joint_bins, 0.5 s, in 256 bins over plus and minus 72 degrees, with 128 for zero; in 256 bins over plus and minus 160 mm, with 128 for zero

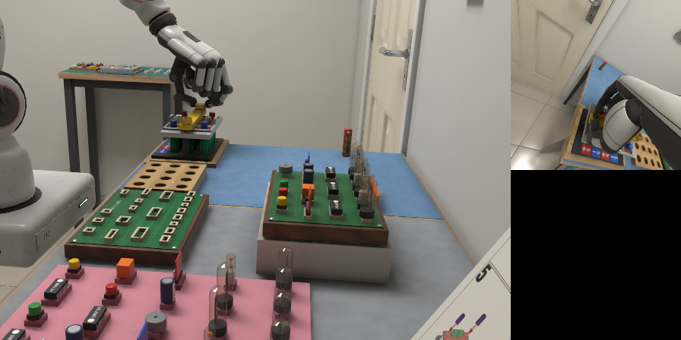R joints -63 -3 122 -61 67 77, 377 358 88, 0 1 -100, 99 -16 0, 7, tips 23 46 154, 25 87 156, 9 61 93, -14 58 83, -30 58 75. Torso joints 366. Base. Camera 609 -862 338, -8 95 -31, 100 9 4

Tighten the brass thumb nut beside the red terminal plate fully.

126 133 123 126 141 136 0 129 134 124 129 122 125 128 130 126 128 130 126 127 129 126 128 128 128 128
